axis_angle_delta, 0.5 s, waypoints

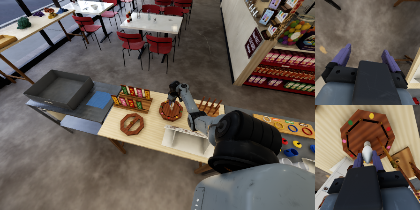R 324 -685 143, 0 0 -100, -32 -95 0, 30. L 276 169 260, 18 0 -98, 0 -100 0, 94. Base. Head -66 55. Camera 190 -66 992, 24 -52 -82, -91 -41 0

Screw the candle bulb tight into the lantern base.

right position: 0.0 0.1 -0.1; rotation: 0.00 0.00 -1.00 59.0; gripper: 2.6
left position: 0.0 0.0 0.0
base: 0.0 0.0 0.0
